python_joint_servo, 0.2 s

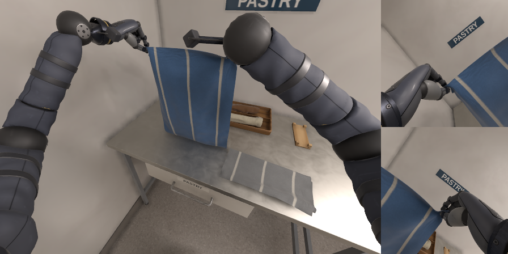R joints 90 12 -58 100 14 -99 60, 627 -18 1324, 65 -5 -76, 75 -6 65, 0, tips 18 50 121, 21 64 124, 5 50 126, -12 54 121, -27 56 109. L joints 76 49 -34 86 67 -56 5, 694 298 1321, 61 -23 -76, -71 27 -65, 0, tips 16 -42 124, 17 -51 125, 6 -45 63, -10 -43 56, -22 -42 51. Torso joints 729. Base. Head 11 40. Camera 133 17 1450, 75 15 -64, 20 -98 0
right.servo_j([1.567, 0.217, -1.009, 1.743, 0.252, -1.733, 1.043])
right.gripper.move(0.000)
right.move_thumb(0.018, 0.050, 0.121)
right.move_index(0.021, 0.064, 0.124)
right.move_middle(0.005, 0.050, 0.126)
right.move_ring(-0.012, 0.054, 0.121)
right.move_little(-0.027, 0.056, 0.109)
left.servo_j([1.326, 0.854, -0.593, 1.505, 1.169, -0.978, 0.080])
left.gripper.move(0.000)
left.move_thumb(0.016, -0.042, 0.124)
left.move_index(0.017, -0.051, 0.125)
left.move_middle(0.006, -0.045, 0.063)
left.move_ring(-0.010, -0.043, 0.056)
left.move_little(-0.022, -0.042, 0.051)
torso.move(0.729)
base.move(0.000, 0.000, 0.000)
head.move(0.200, 0.699)

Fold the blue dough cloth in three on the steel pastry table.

right.servo_j([1.552, 0.212, -1.006, 1.804, 0.257, -1.795, 1.056])
right.move_thumb(0.018, 0.069, 0.111)
right.move_index(0.021, 0.055, 0.122)
right.move_middle(0.005, 0.041, 0.121)
left.servo_j([1.287, 0.905, -0.577, 1.580, 1.182, -0.996, 0.118])
left.move_thumb(0.019, -0.071, 0.109)
left.move_index(0.023, -0.022, 0.109)
left.move_ring(-0.011, -0.043, 0.056)
left.move_little(-0.021, -0.041, 0.051)
head.move(0.198, 0.700)
